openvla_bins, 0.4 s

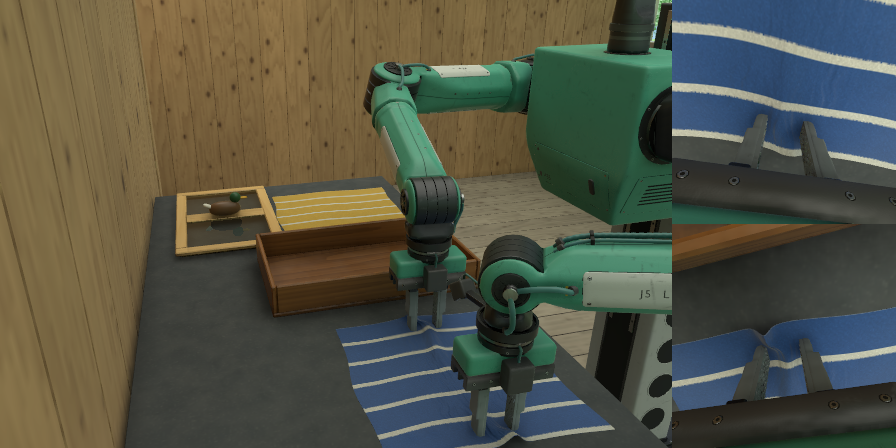R 145 157 936, 2 92 38, 98 -9 18, 32. L 200 247 720, 1 92 39, 98 -9 19, 34. Base. Camera 522, -2 -92 -39

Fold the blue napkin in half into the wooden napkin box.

127 126 127 128 127 128 39 128 127 127 128 128 128 44 128 128 128
